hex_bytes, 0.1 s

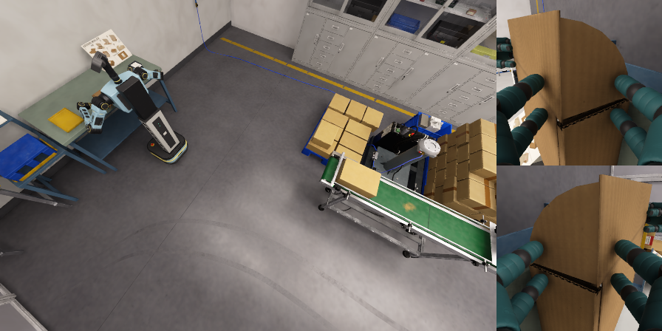R -1349 1431 1603, -42 53 -73, -27 -85 -46, 64, tips 18 -40 131, 19 40 131, -19 40 131, -19 -40 131. L -1485 1431 1373, 44 53 72, -27 85 -46, 63, tips 19 40 131, 19 -39 131, -19 -40 131, -19 40 131. Base. Camera 2295, 4 91 42, 100 -4 0

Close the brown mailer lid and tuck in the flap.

7E77F080880A7BA7916EA8008008008008008008008008008008008007F881080D7EB7B88726FF800800800800800800800800800800800800800800800
